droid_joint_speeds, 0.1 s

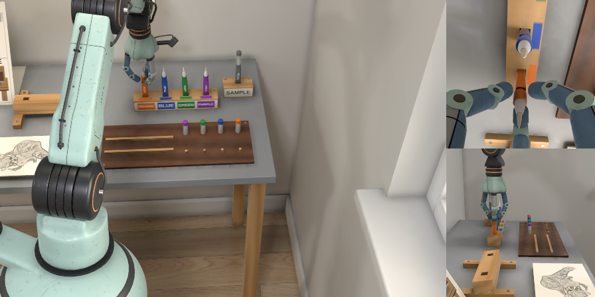R joints -17 37 79 -3 55 -164, 543 172 910, 0 1 -100, -100 -5 0, 21, tips 0 -18 147, 16 9 146, -16 9 146. Torso joints 250. Base. Camera -658 -606 2015, 65 29 -70, 41 -91 1

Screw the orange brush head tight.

[0.00, 0.00, 0.00, 0.00, 0.02, -0.05, 0.86, 0.000, 0.000, 0.000, 0.000, 0.000, 0.000, 0.000, 0.000, 0.000, 0.000, 0.000, 0.000, 0.00]
